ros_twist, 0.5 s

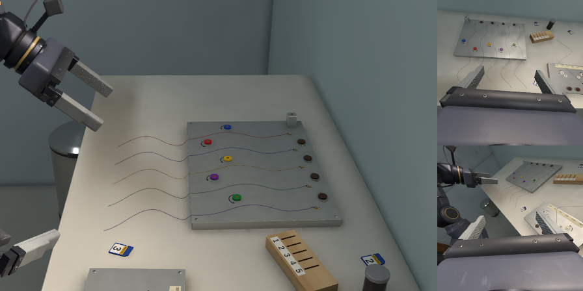R 438 -91 1013, 7 91 -42, 91 -23 -34, 110. L 409 225 987, 74 20 -64, 26 -97 0, 110. Camera 768 -531 1397, -18 84 -51, 97 22 3

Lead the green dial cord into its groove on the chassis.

right_twist: {linear: {x: 0.001, y: 0.000, z: 0.000}, angular: {x: 0.00, y: 0.00, z: 0.00}}
right_gripper: {position: 0.110}
left_twist: {linear: {x: 0.046, y: 0.045, z: -0.098}, angular: {x: -0.14, y: 0.45, z: 0.19}}
left_gripper: {position: 0.070}
